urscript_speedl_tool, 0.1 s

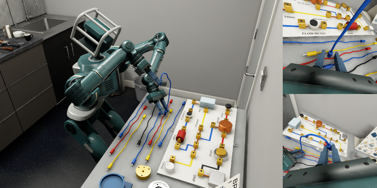R 69 546 951, 69 65 -31, 5 -48 -88, 12. L 118 810 1072, 45 64 -62, -72 -15 -67, 30. Base. Camera 844, -1 54 84, 100 2 0

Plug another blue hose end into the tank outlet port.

speedl(in_tool([0.000, 0.000, 0.000, 0.00, 0.00, 0.00]), a=5) # right
rq_move(255) # right
speedl(in_tool([-0.003, 0.005, -0.001, 0.00, 0.00, 0.00]), a=5) # left
rq_move(255) # left
set_base([0.000, 0.000, 0.00])
